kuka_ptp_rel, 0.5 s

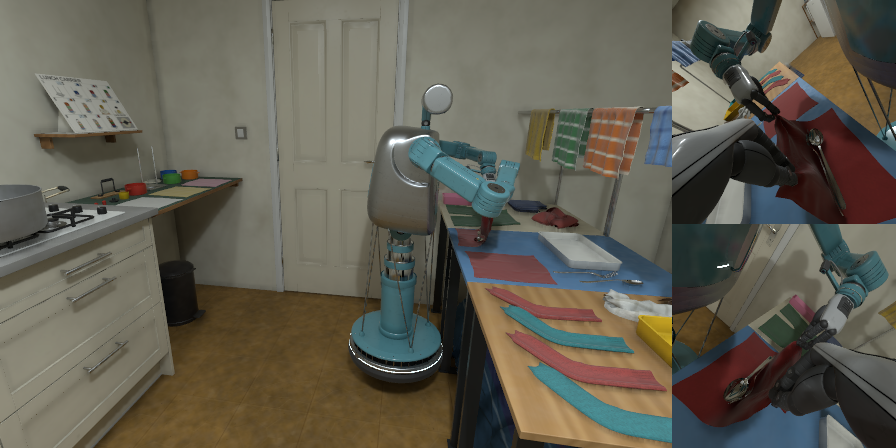R joints 65 44 -63 124 81 -69 -16, 375 -75 925, 1 0 -100, 4 100 0, 0, tips 14 42 124, 23 44 124, 4 51 126. L joints 87 49 -88 126 83 -52 -6, 377 80 927, 0 0 -100, -14 99 0, 0, tips 13 -39 126, 17 -51 126, 4 -49 126. Torso joints 279. Base. Camera 2 -1649 1322, -18 94 -29, 98 18 0

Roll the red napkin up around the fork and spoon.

R: PTP_REL {A1 0.12, A2 0.07, A3 0.10, A4 0.30, A5 0.09, A6 -0.13, A7 0.28}
L: PTP_REL {A1 0.39, A2 0.22, A3 0.31, A4 0.75, A5 0.18, A6 -0.39, A7 0.63}
